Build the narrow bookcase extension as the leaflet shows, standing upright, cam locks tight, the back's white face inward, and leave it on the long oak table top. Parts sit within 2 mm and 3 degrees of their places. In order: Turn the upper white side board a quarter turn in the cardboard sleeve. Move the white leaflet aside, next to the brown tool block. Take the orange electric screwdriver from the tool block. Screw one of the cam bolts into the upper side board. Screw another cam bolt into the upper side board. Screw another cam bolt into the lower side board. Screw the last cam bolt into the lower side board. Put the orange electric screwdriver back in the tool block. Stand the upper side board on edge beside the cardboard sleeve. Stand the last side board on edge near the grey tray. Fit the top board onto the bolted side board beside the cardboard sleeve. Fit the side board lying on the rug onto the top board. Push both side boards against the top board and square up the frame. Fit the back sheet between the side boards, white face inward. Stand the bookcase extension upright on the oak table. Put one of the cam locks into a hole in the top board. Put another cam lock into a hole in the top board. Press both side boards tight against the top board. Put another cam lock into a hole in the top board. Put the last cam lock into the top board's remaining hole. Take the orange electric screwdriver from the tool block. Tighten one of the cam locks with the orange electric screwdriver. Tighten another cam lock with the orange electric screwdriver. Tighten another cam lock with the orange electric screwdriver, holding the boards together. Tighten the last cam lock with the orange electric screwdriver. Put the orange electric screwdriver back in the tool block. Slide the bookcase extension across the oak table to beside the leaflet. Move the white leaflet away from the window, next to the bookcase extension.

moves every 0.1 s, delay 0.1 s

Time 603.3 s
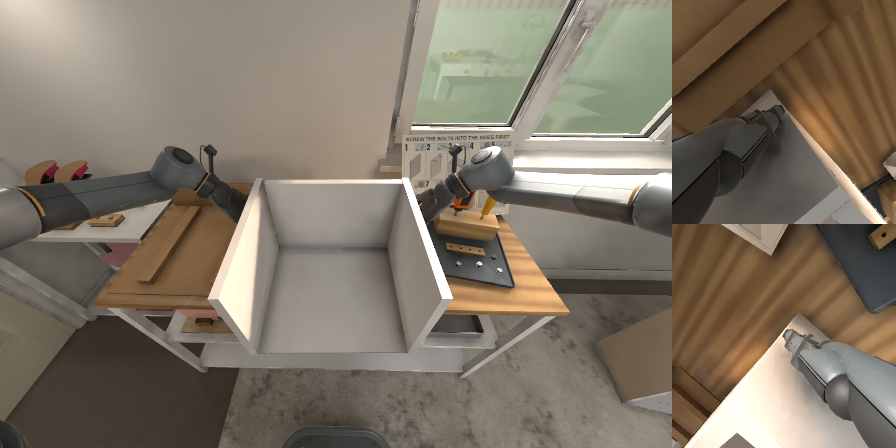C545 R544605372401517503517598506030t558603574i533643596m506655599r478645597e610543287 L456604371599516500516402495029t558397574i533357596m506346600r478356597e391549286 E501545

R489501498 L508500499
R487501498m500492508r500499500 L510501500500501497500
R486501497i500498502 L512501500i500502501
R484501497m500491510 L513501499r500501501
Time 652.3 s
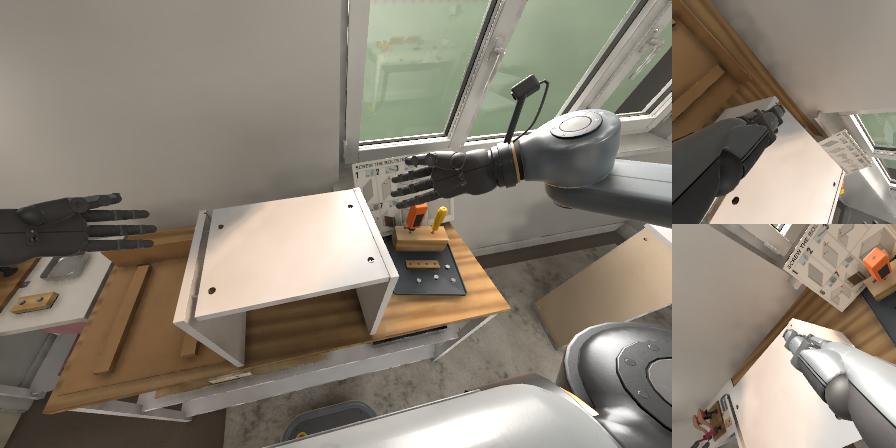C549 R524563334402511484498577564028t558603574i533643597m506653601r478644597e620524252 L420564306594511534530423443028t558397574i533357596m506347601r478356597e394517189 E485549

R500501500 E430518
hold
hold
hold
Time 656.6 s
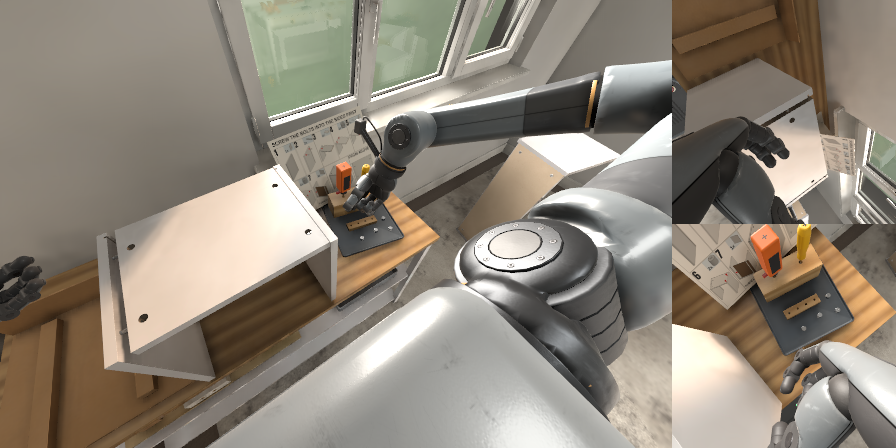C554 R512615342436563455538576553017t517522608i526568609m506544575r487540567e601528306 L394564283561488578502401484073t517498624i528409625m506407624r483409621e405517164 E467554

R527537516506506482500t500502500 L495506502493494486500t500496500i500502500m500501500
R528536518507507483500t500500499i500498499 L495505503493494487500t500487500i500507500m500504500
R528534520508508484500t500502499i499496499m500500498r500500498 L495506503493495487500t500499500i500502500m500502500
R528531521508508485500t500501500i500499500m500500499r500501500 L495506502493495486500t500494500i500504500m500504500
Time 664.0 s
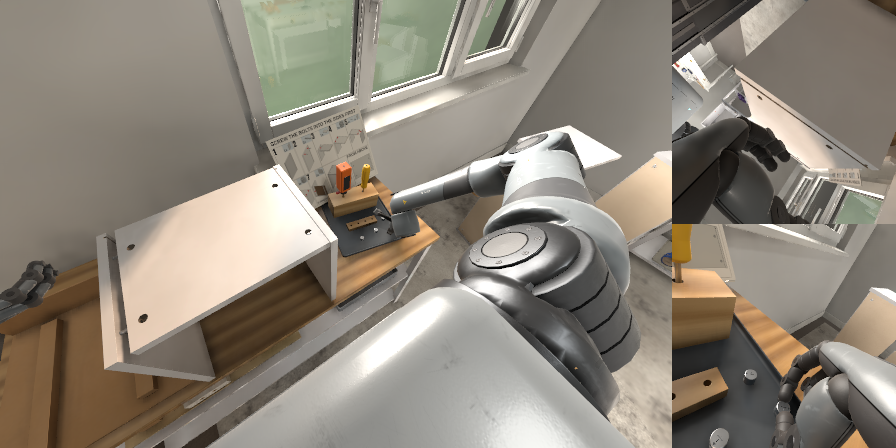C554 R558687383481597515562500579002t517532607i525557609m506544566r487540558e585567326 L384578288518508598414453519064t517493624i527413625m506413624r484413621e392529173 E467554

R500487500m500501500r500502500
R499490500m500500502r500501501
R500495501r500500502
hold
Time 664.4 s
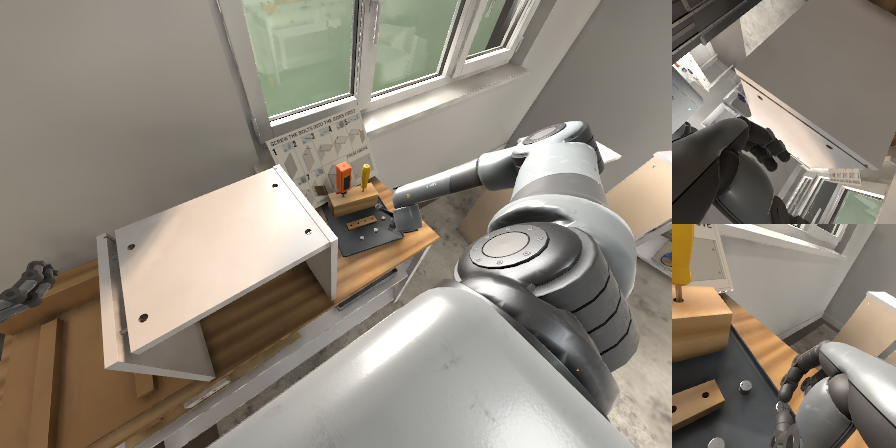C553 R558681383481597515562500579002t517532607i525557609m506545566r487542558e588562325 L384578288518507598414453519064t517493624i527413625m506413624r484413621e392529173 E467554

hold
hold
R500492499500499500500
R500480499500497500500
R497468500500495500500
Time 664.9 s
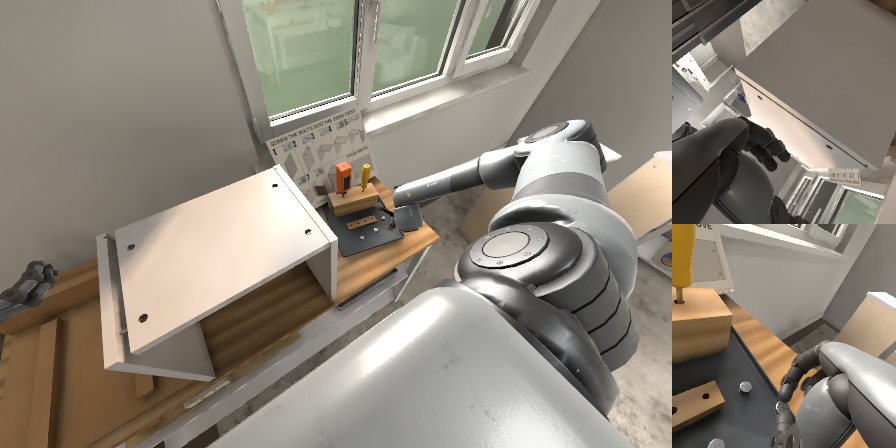C554 R558680383481597515561500579002t517532607i525557609m506544566r487541560e588561325 L384578288518508598414453519064t517493624i527413625m506413624r484413621e392529173 E467554

R493460498500493500500
R489454496500491500500t500503499m500500501
R485451495500490500500i500497499
R482450495500490500500t501504498i500496498m500500499r500501499
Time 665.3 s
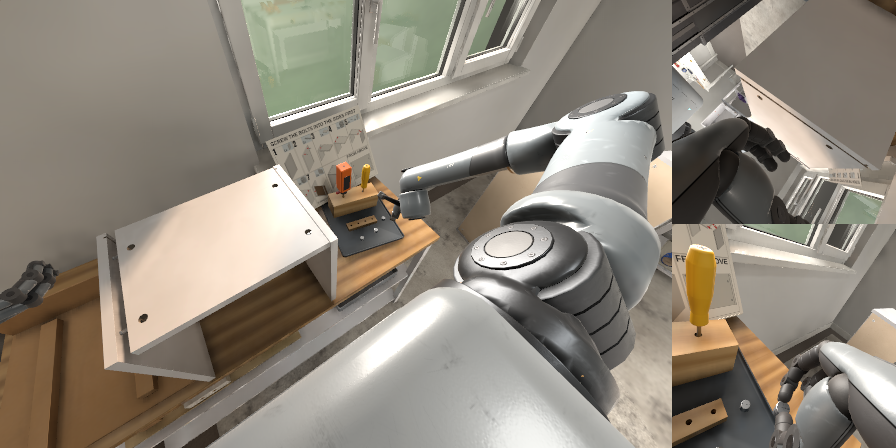C554 R555662382479597513553500585002t517532607i525557609m506544567r487541560e594548321 L384578288518507598414453519064t517493624i527413625m506413624r484413621e392529173 E467554

R482450494500489500500t501505498m500500498r500501498
R482449494499489500500i499495498m500500497
R481449494499489500500t501506498r500501498
R480450494500489500500m500501498
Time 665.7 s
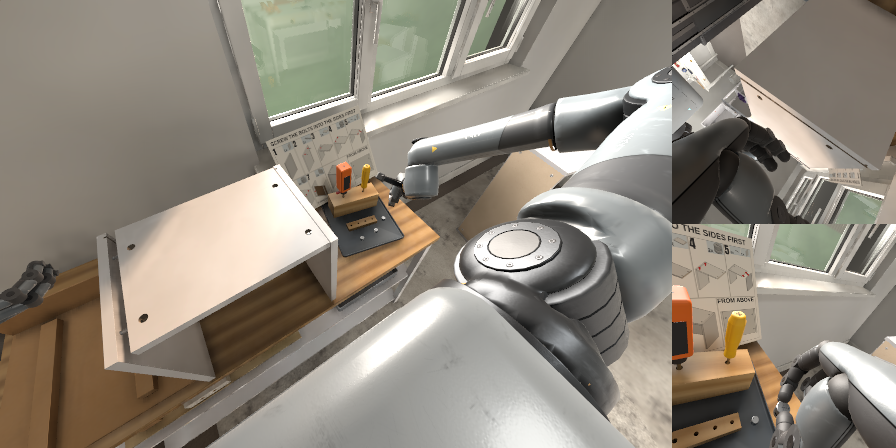C554 R547640380478597510539500592002t517533607i525557609m506544565r487542558e599534312 L384578288518507598414453519064t517493624i527413625m506413624r484413621e392529173 E467554

R480450494500489501500i499494497
R477452493499489501500t502506498
R474454492499488500500
R470458492500487500500
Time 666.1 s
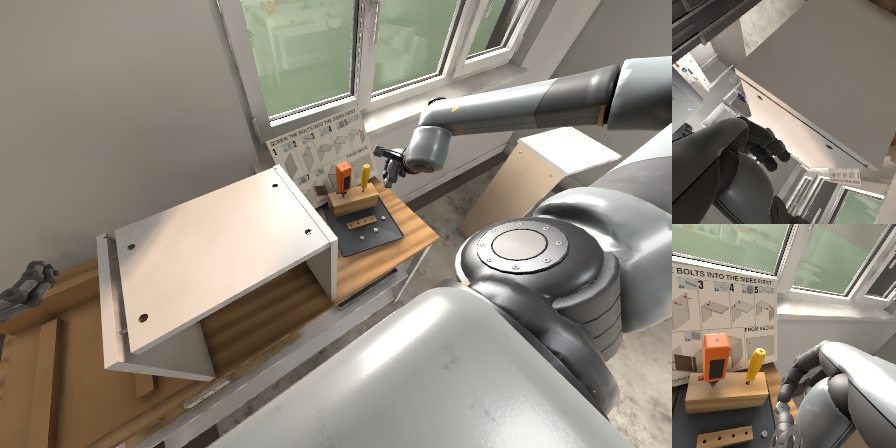C553 R538617377476597506524500597002t517533607i525557609m506545563r486543557e602526303 L384578288518507598414453519064t517493624i527413625m506413624r484413621e392529173 E467554

R465462491500487500500
R460469490500487500500
R455476489500487500500
R451484489500487501500t501505498
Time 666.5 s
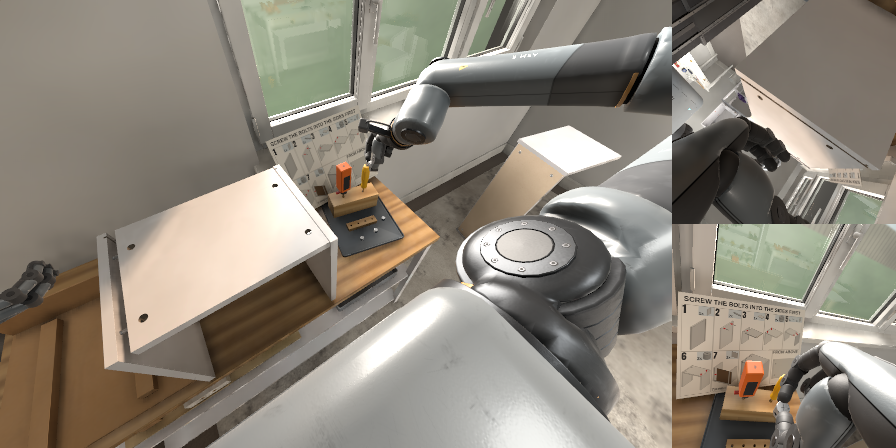C553 R523600373476597501505500600002t517533607i525557609m506545563r486543557e602524301 L384578288518507598414453519064t517493624i527413625m506413624r484413621e392529173 E467554

R449490488500488501500i500495497
R449494487500489500500t501504499i500496498
R448496486500489500500t501503499m500499502r500499501e478512533
R448496486500488501500m500499503r500499502
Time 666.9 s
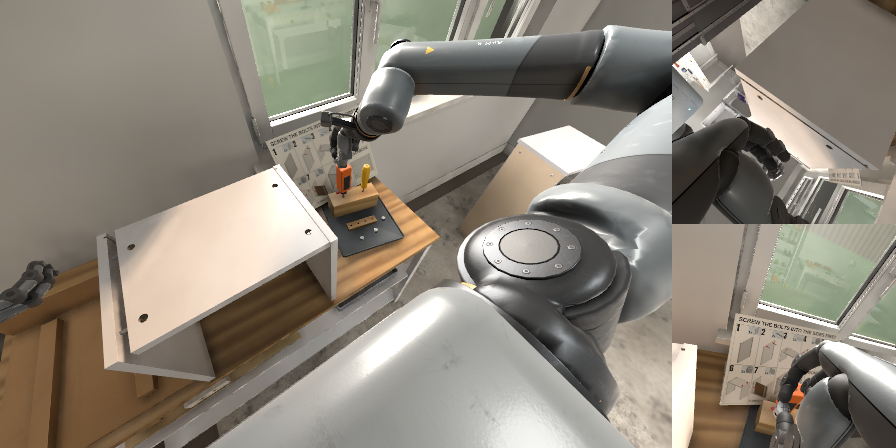C554 R501594367476597497486500599002t517533607i525557609m506545563r486543557e597530313 L384578288517508598414453519064t517493624i527413625m506413624r484413621e392529173 E467554

R449497486500488501500
R455504488500490500500m500500502r500499502
R463510490500492500500
R475513492500494500500
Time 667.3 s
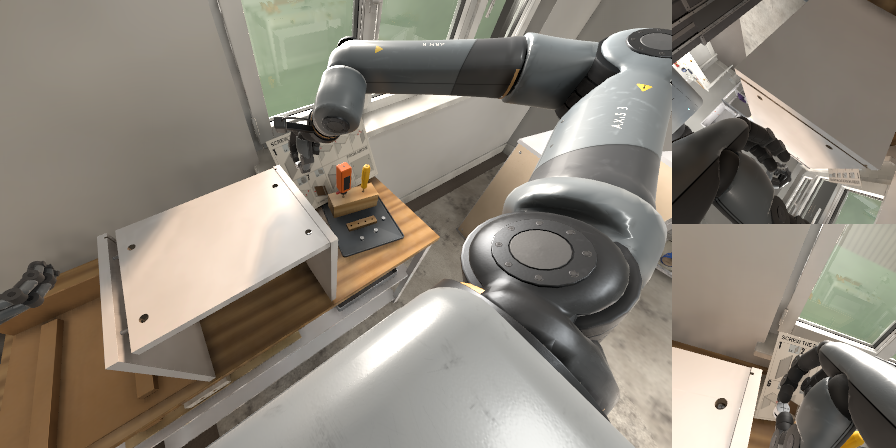C553 R479594362477597492470501595002t517532607i525557609m506544566r487542559e585535326 L384579288517508598414453519064t517493624i527413625m506413624r484413621e392529173 E467554

R487513495500497501500
R495509498
hold
hold
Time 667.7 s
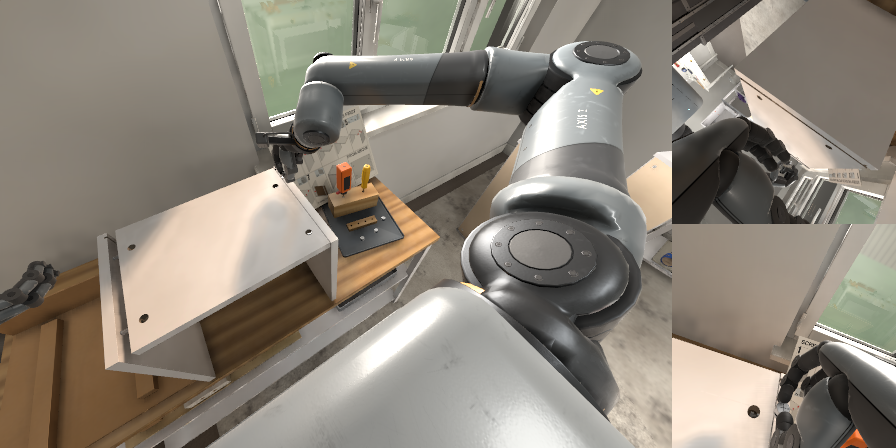C554 R471599359477597491464501593002t517532607i525557609m506544567r487541559e579539331 L384579288517508598414453519064t517493624i527413625m506413624r484413621e392529173 E467554

hold
R494503497500501500500
R489506495500503500500
R488508495501504499500
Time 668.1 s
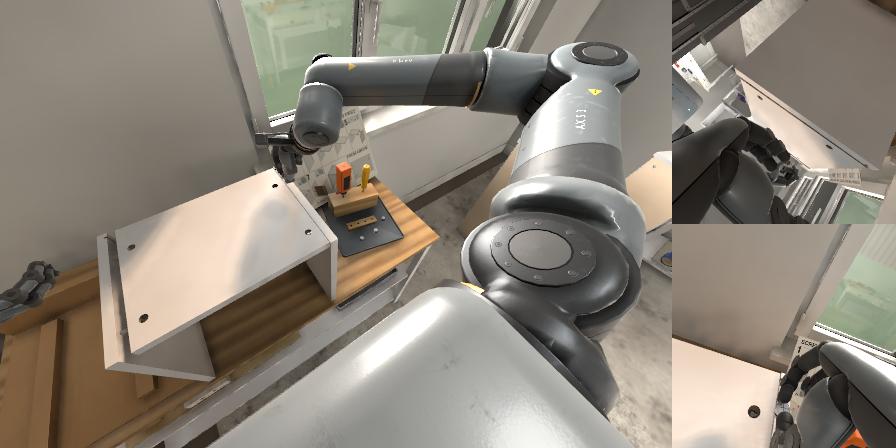C553 R470599359477597491465500594002t517532607i525557609m506544567r487541560e578540331 L384579288518508598414453519064t517493624i527413625m506413624r484413621e392529173 E467554

R489508495501504500500
R493508496500503500500
R498508498
R500506500
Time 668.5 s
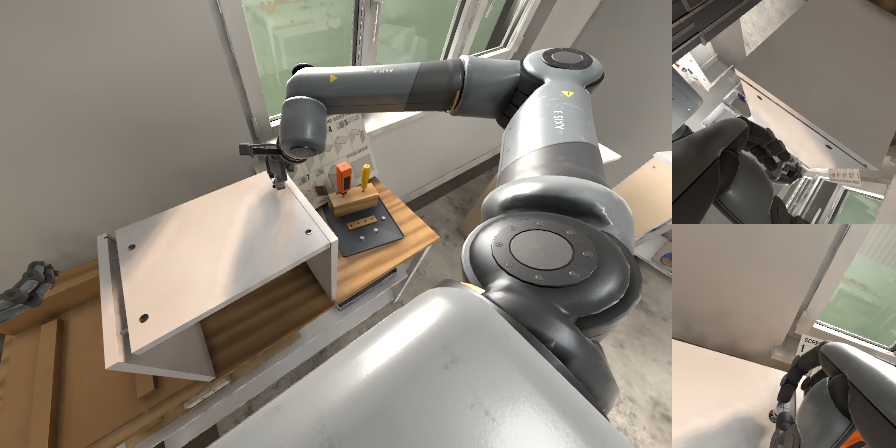C554 R466602357477597492470500595002t517532607i525557609m506544567r487541560e573542334 L384579288518508598414453519064t517493624i527413625m506413624r484413621e392529173 E467554

hold
hold
hold
R500502500
R500503500
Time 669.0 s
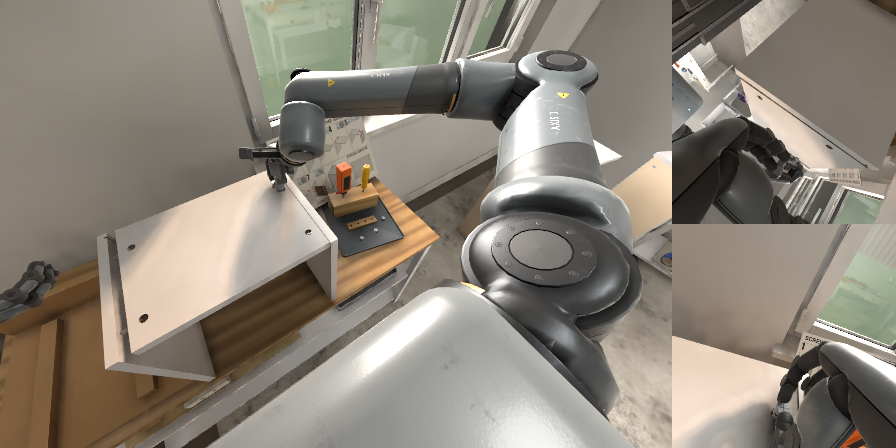C554 R466603357477597492470500595002t517532607i525557609m506544567r487541560e573542335 L384579288518508598414453519064t517493624i527413625m506413624r484413621e392529173 E467554

R500504500e498496500
R500504500
hold
R500503500
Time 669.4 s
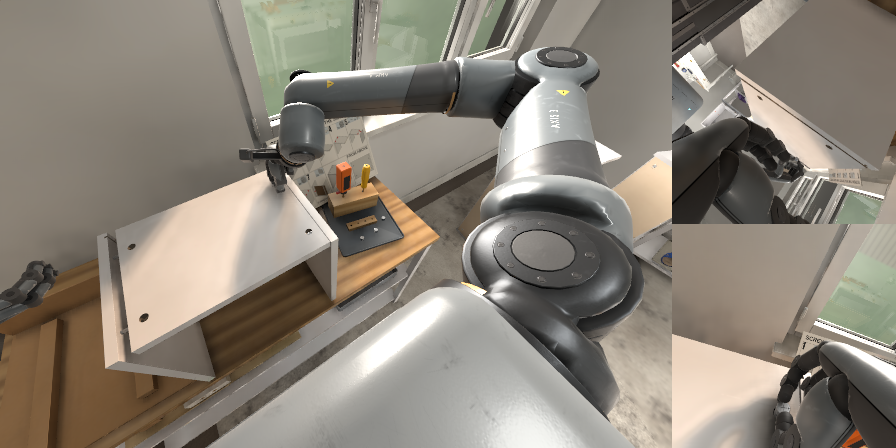C553 R466604357477597493470500596002t517532607i525557609m506544567r487541560e572542335 L384578288518508598414453519064t517493624i527413625m506413624r484413621e392529173 E467554

Rt502504499
Ri500495498
Rt502505498m500500498r500501499
R500502501t501506498i499494497r500501498
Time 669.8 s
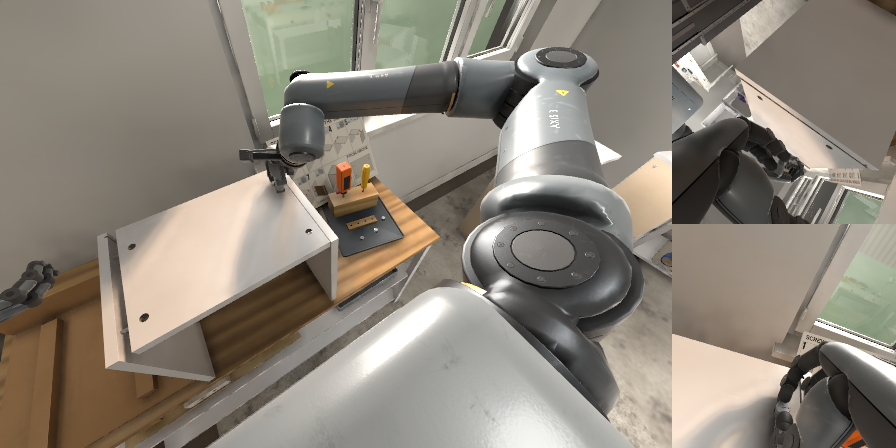C553 R466604357477597493470500596002t518532607i525557609m506544567r487541559e572542335 L384578288518507598414453519064t517493624i527413625m506413624r484413621e392529173 E467554

Rt501507498m500500497
R499502500r500501498
R499502499
R500502499
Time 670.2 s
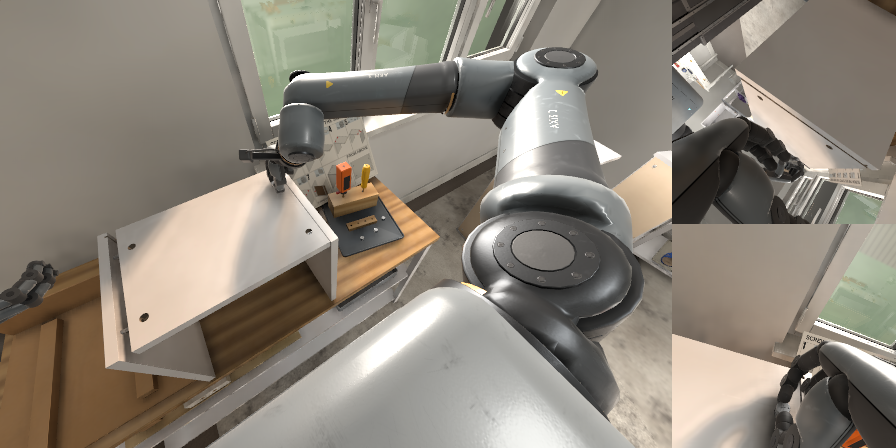C553 R465604357477597492470500596002t517533607i525557609m506544564r486543557e572542335 L384578288518507598414453519064t517493624i527413625m506413624r484413621e392529173 E467554

R502502499
R502502500t502506498
R502502501t502503498i500496498
Rt502504498i500495497m500500501
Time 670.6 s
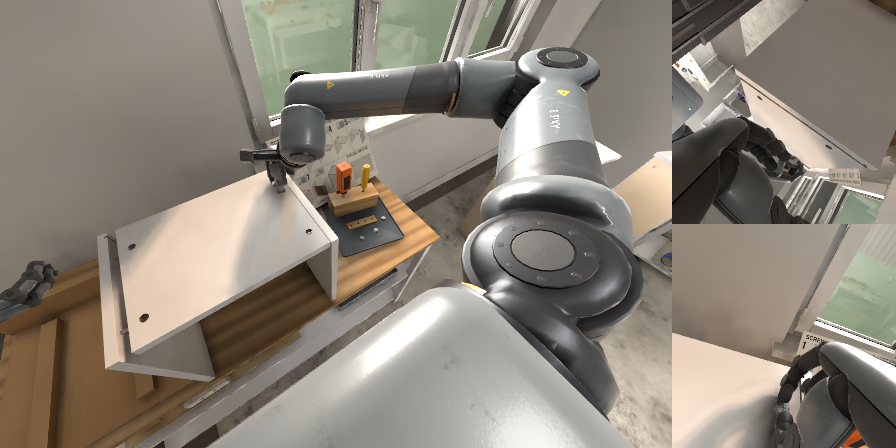C554 R466604357477597492470500595001t517533608i525557609m506544564r486543557e572542335 L384578288518508598414453519064t517493624i527413625m506413624r484413621e392529173 E467554

R500501502i500496498r500499501
R499501501t501503499m500500502r500499502
R498501501i500497499m500500502
R499501500m500500502r500499502
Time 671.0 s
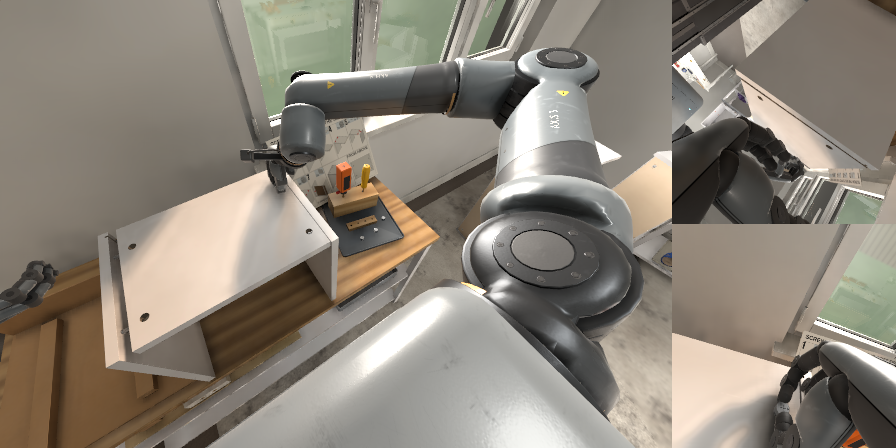C553 R466604357477597492470500595002t517532608i525557609m506544565r487542558e572542335 L384578288518507598414453519064t517493624i527413625m506413624r484413621e392529173 E467554

Rt501505498
hold
Rt501504498m500500501
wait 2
Rt501502499i500499499
R500501500t500501500i500500501m500500499
Rt500499500i500501500
Rt500498500i500502500
Rt500497500i500503500
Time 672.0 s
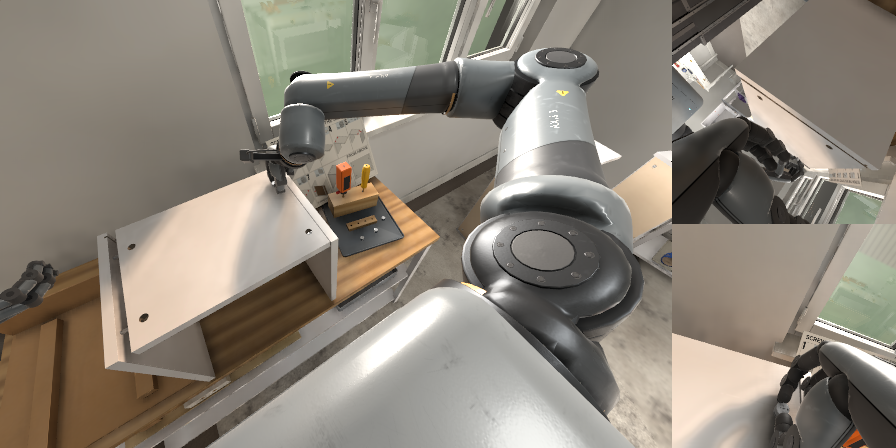C553 R466604357477597493470500595003t517531608i525557610m506544567r487541559e572542335 L384578288518508598414453519064t517493624i527413625m506413624r484413621e392529173 E467554

Rt500497500i500503500
Rt500497500i500503500
Rt500499500i500504500m500500504r500499503
Rt500501500m500500506r500499505
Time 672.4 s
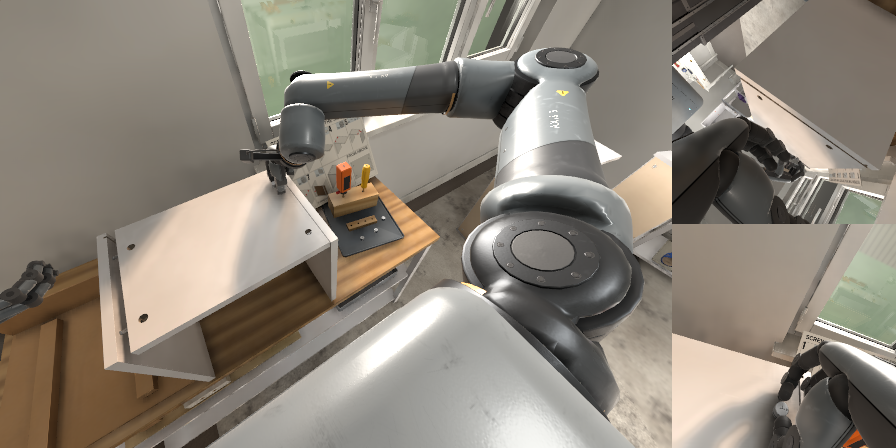C554 R466604357477597492470500596008t517528608i525560609m506544566r487541559e572542335 L384578288518508598414453519064t517493624i527413625m506413624r484413621e392529173 E467554

Rt500502500i500502500m500500506r500499505
R499498500m500500505r500500504
R498492500
R498491500t500505500i499494499r500500502
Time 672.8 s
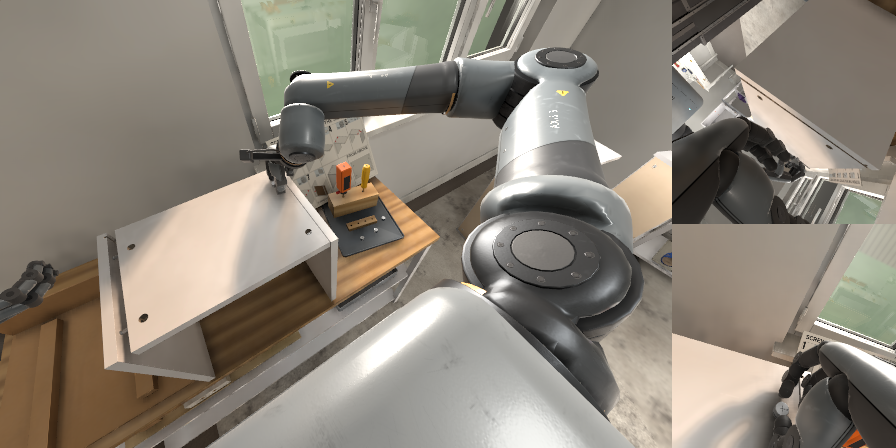C554 R466604357477597492470500595008t517529608i525563610m506544573r487540565e572542335 L384578288518508598414453519064t517493624i527413625m506413624r484413621e392529173 E467554

R499495500t500504500
hold
Rt500502500i499495500
Rt500502500i499495500
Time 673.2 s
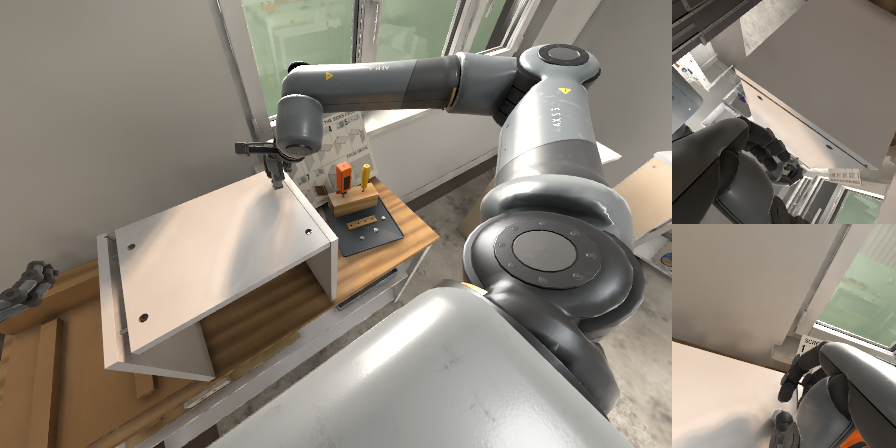C553 R465601357477597492470500596002t517533608i525558609m506544574r487540567e572541335 L384578288518508598414453519064t517493624i527413625m506413624r484413621e392529173 E467554

Rt500503500
Rt500504500i499495500
Rt500504500
Rt500504500
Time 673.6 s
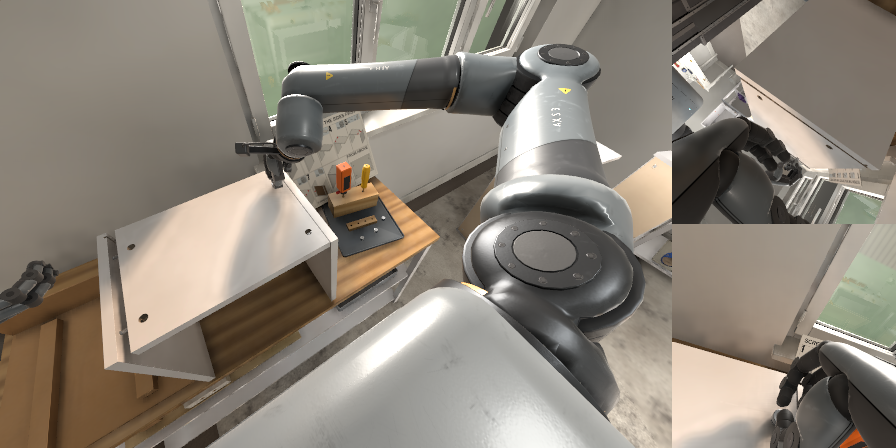C554 R465601357477597492470500596000t517535608i524553609m506544574r487540567e572541335 L384578288518508598414453519064t517493624i527413625m506413624r484413621e392529173 E467554

Rt500504500
Rt500505500
R500502500t501502499i500498499
Rt501502498i500497498m500500498r500500498
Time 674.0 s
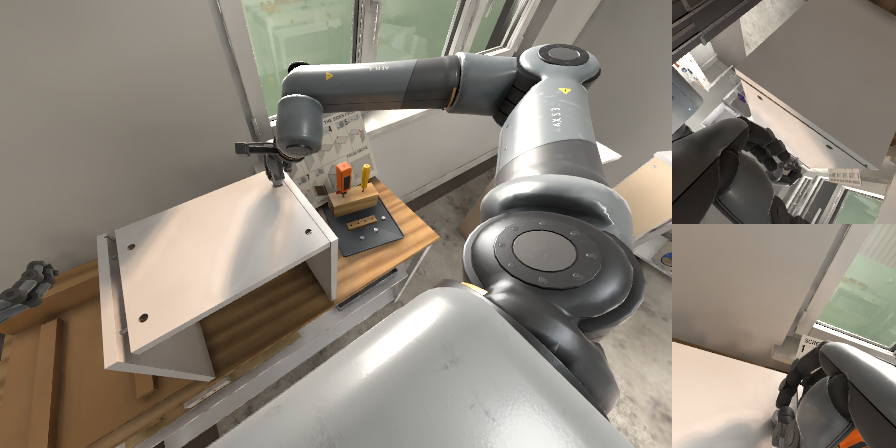C554 R465601357477597492470500596000t517539608i524551609m506544574r487540567e572541335 L384578288518508598414453519064t517493624i527413625m506413624r484413621e392529173 E467554

R500501500m500500497r500500497
R500502500
R500505500m500500497r500500497
R500507500m500500497
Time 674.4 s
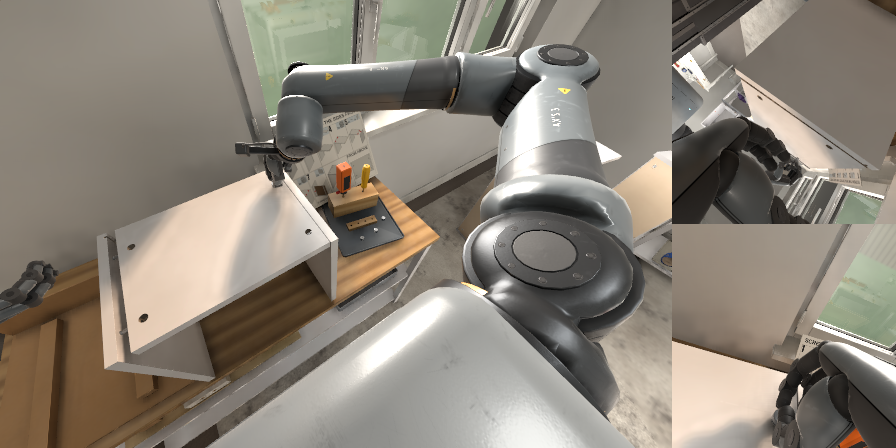C554 R465601357477597492470500595000t517539607i524550609m506544572r487540564e572541335 L384578288518508598414453519064t517493624i527413625m506413624r484413621e392529173 E467554

R500508500r500501498
R500508500
R500508500
R500507500
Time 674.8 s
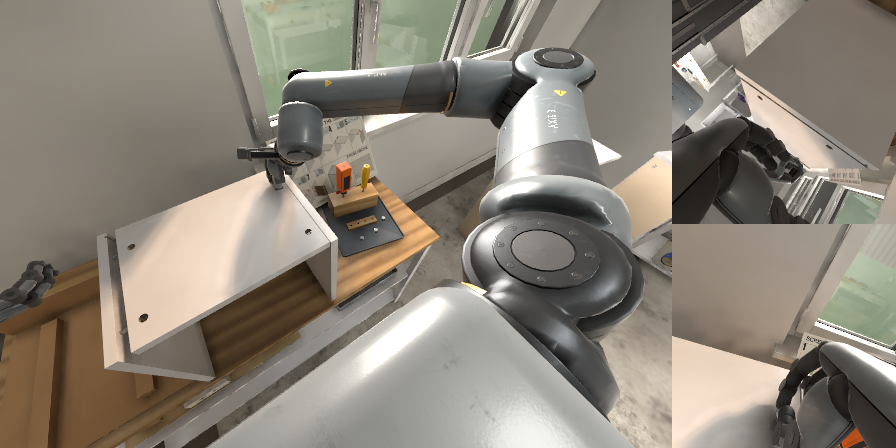C553 R465604357477597492470500596000t517539607i524550609m506544569r487541562e571542335 L384578288518508598414453519064t517493624i527413625m506413624r484413621e392529173 E467554

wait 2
Ri500498499
Rt501504499i500497498
R501499501t500503499
R502491501t500501500i500501499m500500503r500499502
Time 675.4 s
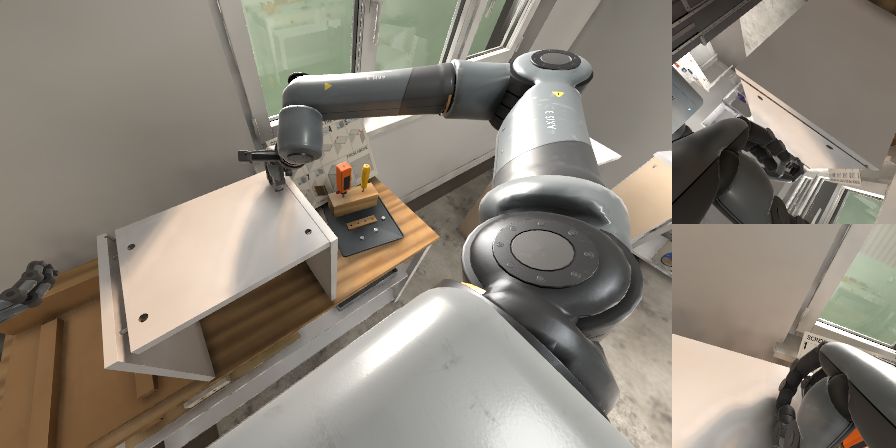C553 R465605357477597493470500596000t517539607i524550609m506544569r487541562e571542336 L384578288518507598414453519064t517493624i527413625m506413624r484413621e392529173 E467554

R509483504500501500500t500495500i501507500m500500505r500499504
R522482509500503499500t500488501i501515501m500500505r500499505
R534489514500505499500t500486502i502516501
R543498517500506499500i501511501m500500502
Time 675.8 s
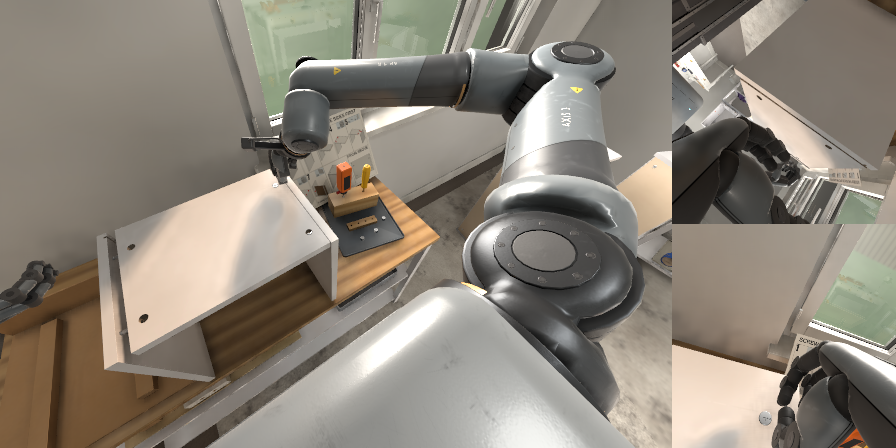C554 R470599359477597493472501596000t517536607i525557608m506544573r487540565e576539333 L384578288518508598414453519064t517493624i527413625m506413624r484413621e392529173 E467554

R547505519500506498500t500495500
R547508521500506498500i500501500
R547508521500506498500
R547508520499506499500
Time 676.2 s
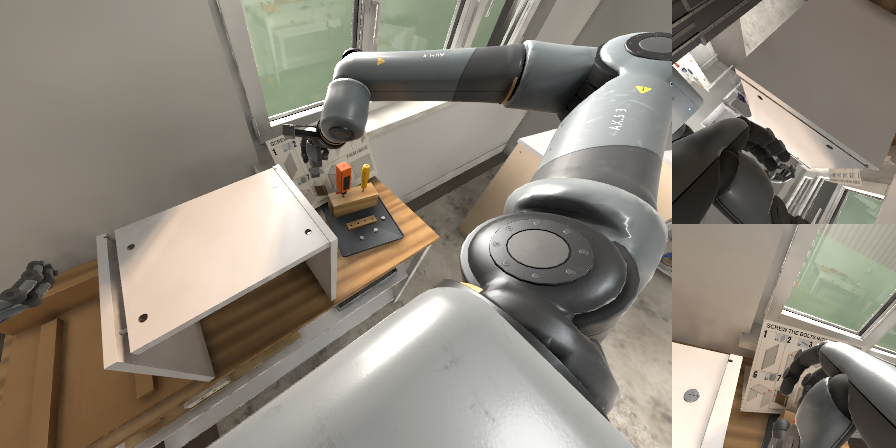C554 R489599367479598495481501598014t517526608i526568609m506544575r487540567e588535323 L384578288518507598414453519064t517493624i527413625m506413624r484413621e392529173 E467554

R547509519500506499500
R547513519500506498500
R545518519500507498500
R542524519500507498500
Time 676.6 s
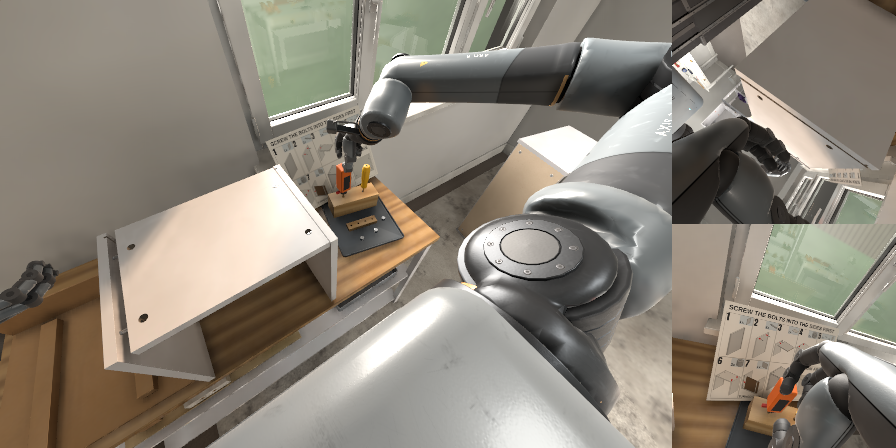C553 R510603376481598497490501600014t517525608i526567609m506544575r487540567e597530313 L384578288518507598414453519064t517493624i527413625m506413624r484413621e392529173 E467554

R539529517500507498500
R537534515500507498500
R533539514500508498500
R529543513500508498500
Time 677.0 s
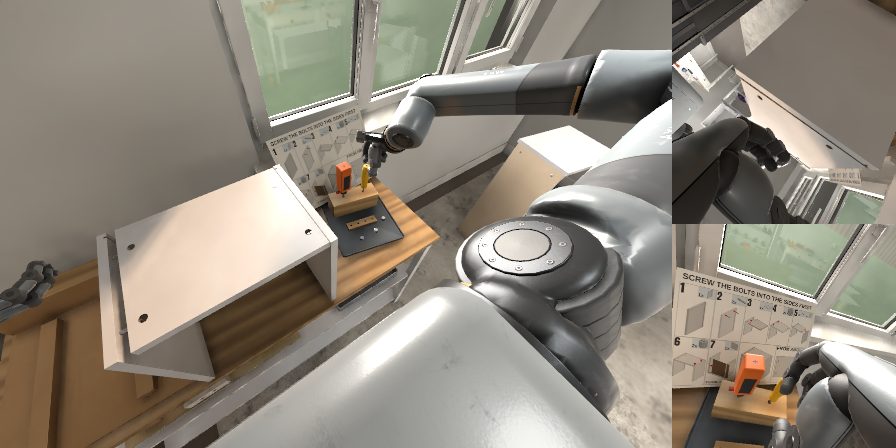C554 R528615383483599499501501600014t517525608i526567609m506544575r487540567e599530310 L384578288518508598414453519064t517493624i527413625m506413624r484413621e392529173 E467554

R526546512500507498500
R522548511500507498500
R520549510500507498500e492517515
R519549509501506498500e490519516
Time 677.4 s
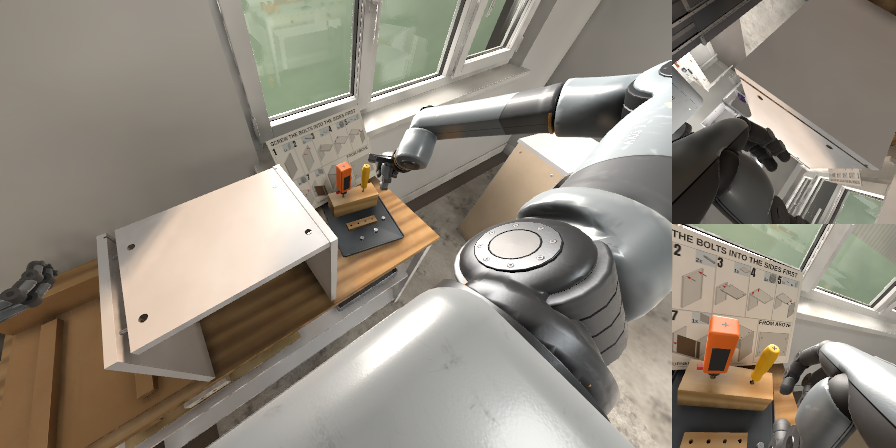C554 R540634388486599500512502599014t517525608i526567609m506544575r487540567e597537315 L384578288517508598414453519064t517493624i527413625m506413624r484413621e392529173 E467554

R519549509501506498500e489520515
R519550508500507498500e489524514
R517548509501507499500
R517547508501507499500
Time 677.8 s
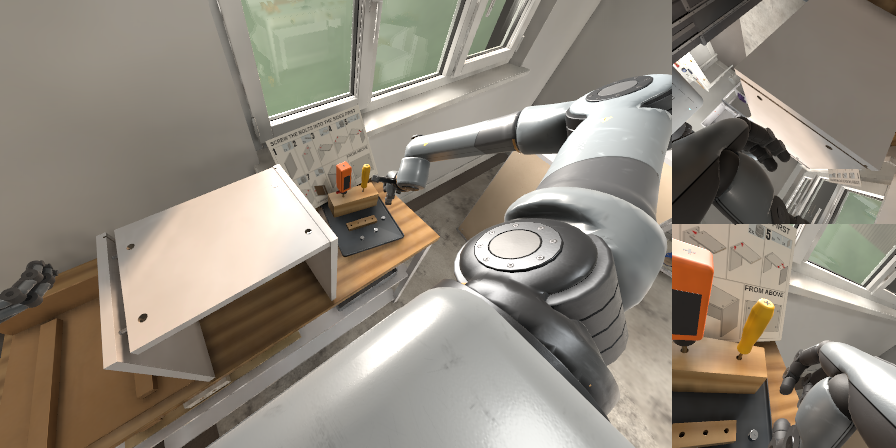C554 R549655392489599501521502598014t517525608i526567609m506544575r487540567e593546322 L384578288517508598414453519064t517493624i527413625m506413624r484413621e392529173 E467554

R514545506500506498500
R508539504500504498500
R503532502501503499500
R501524500
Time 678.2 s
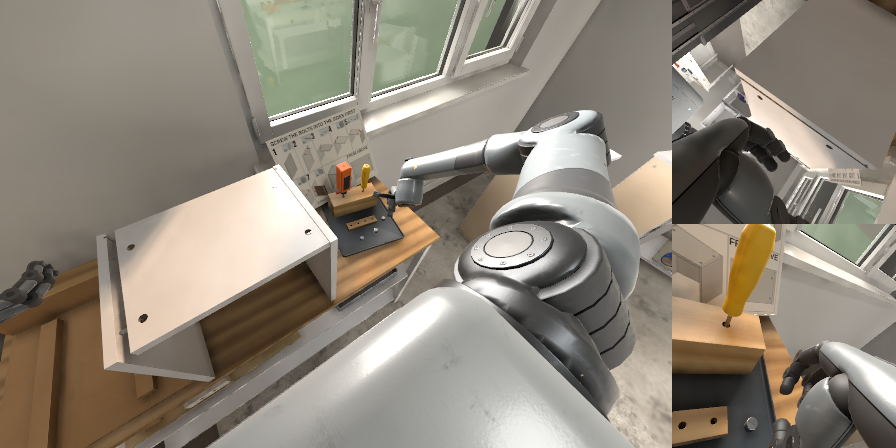C554 R555675395491600502529501596014t517525608i526567609m506544575r487540567e587559326 L384578288517508598414453519064t517493624i527413625m506413624r484413621e392529173 E467554

R500515500
R500506500500501500500
hold
hold
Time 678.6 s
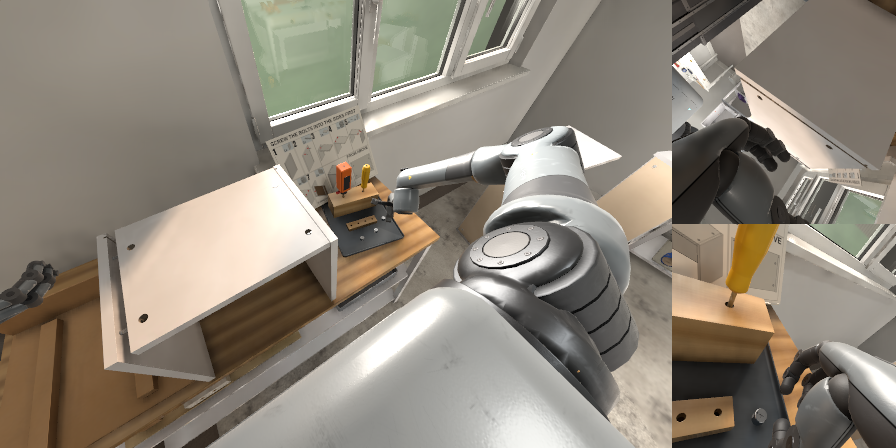C554 R555681395491600502531501595014t517525608i526567609m506544575r487540567e584565327 L384578288517508598414453519064t517493624i527413625m506413624r484413621e392529173 E467554

hold
R496507502
R493513503
R493515503
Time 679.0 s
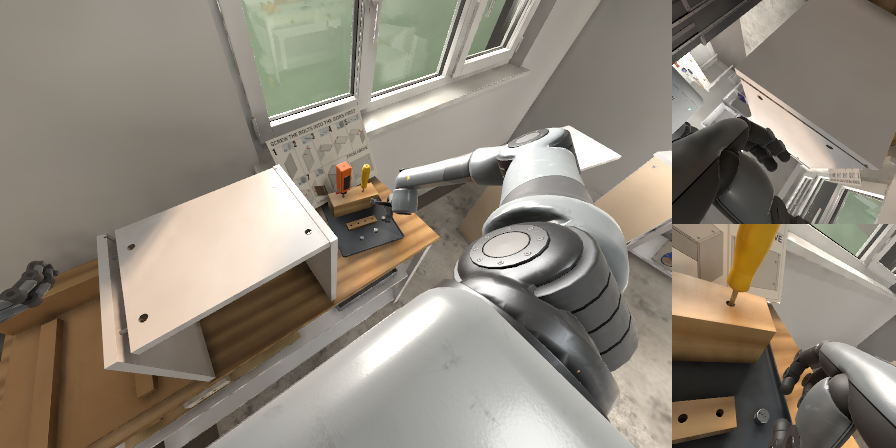C553 R554683395491600502531501595014t517525608i526567609m506544575r487540567e584566327 L384578288518507598414453519064t517493624i527413625m506413624r484413621e392529173 E467554

R496515502t500501500i500499500
R498514501
R500511500
R500507500
